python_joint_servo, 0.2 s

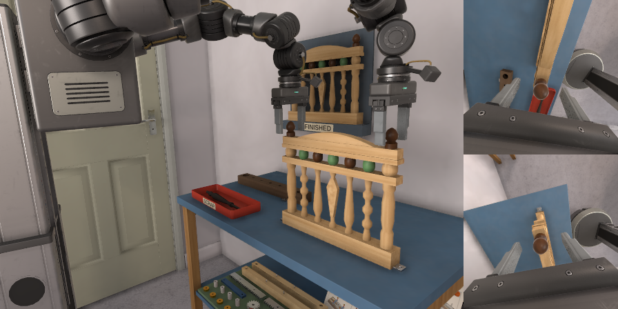R joints 105 21 -122 61 -73 24 29, 653 -296 309, 0 -1 -100, -98 -20 0, 80. L joints 106 -7 -118 65 -69 27 -96, 591 9 309, 0 0 -100, -98 -20 0, 80. Torso joints 815. Base. Camera 49 -801 433, 38 90 -20, 91 -40 -5
right.servo_j([1.828, 0.362, -2.127, 1.066, -1.279, 0.426, 0.498])
right.gripper.move(0.080)
left.servo_j([1.845, -0.121, -2.059, 1.134, -1.205, 0.467, -1.669])
left.gripper.move(0.080)
torso.move(0.815)
base.move(0.000, 0.000, 0.000)

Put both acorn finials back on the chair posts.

right.servo_j([1.867, 0.363, -2.123, 1.071, -1.313, 0.447, 0.489])
right.gripper.move(0.090)
left.servo_j([1.889, -0.121, -2.043, 1.140, -1.231, 0.500, -1.673])
left.gripper.move(0.090)
